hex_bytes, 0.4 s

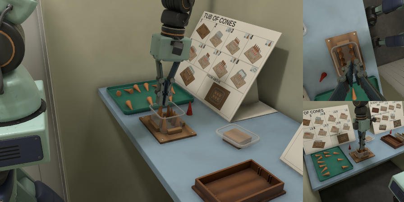R 32 384 848, -13 99 -6, -91 -15 -39, 5. Camera 476, 0 42 91, 100 0 0

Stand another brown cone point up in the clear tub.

8007FD8F7800800800F5F
